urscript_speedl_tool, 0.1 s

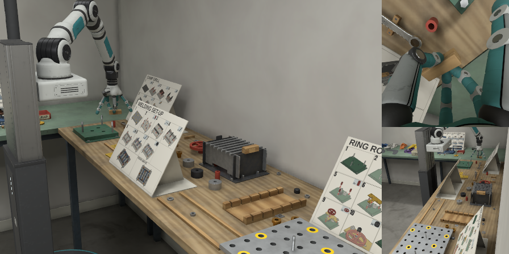R -439 570 2376, 0 100 0, -32 0 95, 16, tips 0 -18 146, 96 -31 143, 7 13 145, -7 14 144, -94 -31 143. Base. Camera 654, 0 27 96, 100 -1 0

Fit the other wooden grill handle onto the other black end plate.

speedl(in_tool([-0.027, -0.098, -0.192, 0.00, 0.00, 0.00]), a=5)
rq_move(254)
set_thumb([0.000, 0.000, 0.000])
set_index([0.000, 0.000, 0.000])
set_middle([0.000, 0.000, 0.000])
set_ring([0.000, 0.000, 0.000])
set_little([0.000, 0.000, 0.000])
set_base([0.000, 0.000, 0.00])
